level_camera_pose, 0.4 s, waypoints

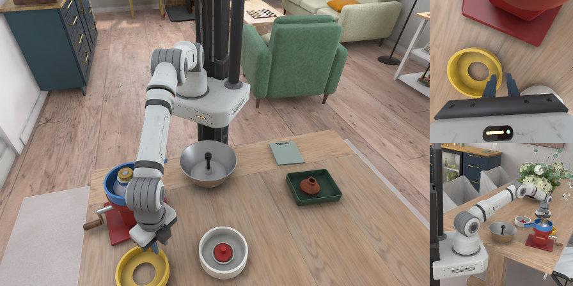R -149 685 361, 0 100 1, 63 -1 78, 21. Base. Camera 756, 0 66 75, 100 0 0
R463671340500600501563499578021 B500500500

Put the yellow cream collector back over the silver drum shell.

R462679340500600500563500578021
